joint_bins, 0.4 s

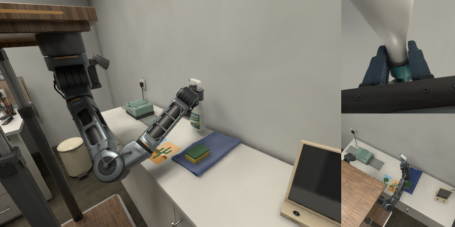R joints 96 47 -69 114 97 -54 -38, 809 -213 238, 80 57 -20, -58 81 -1, 33. Torso joints 232. Camera 244 -777 471, 52 76 -39, 80 -60 -9

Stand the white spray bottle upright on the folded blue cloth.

140 132 139 108 133 128 119 72 128
